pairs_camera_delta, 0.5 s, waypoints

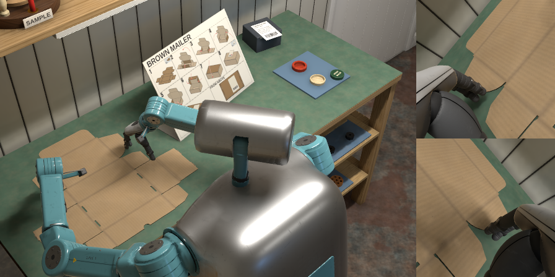R -224 40 1949, 10 77 63, -77 -34 54, 96, tips 15 -11 123, 21 103 125, 4 104 125. L -456 180 1806, 6 79 61, 51 50 -70, 96, tips 15 11 123, 21 -104 125, 4 -104 125. Base. Camera 2197, -1 -72 -69

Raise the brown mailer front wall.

R: position x=+1 y=+10 z=+10 thumb thumb_x=+0 thumb_y=+0 thumb_z=+0 index index_x=+0 index_y=+1 index_z=+0 middle middle_x=+0 middle_y=-1 middle_z=+0 | L: position x=+0 y=+10 z=+9 rotation rx=+0.0 ry=+0.4 rz=+0.3 thumb thumb_x=+0 thumb_y=+0 thumb_z=+0 index index_x=+0 index_y=+1 index_z=+0 middle middle_x=+0 middle_y=+0 middle_z=+0 | base forward=+0 left=+0 turn_left=+0.0
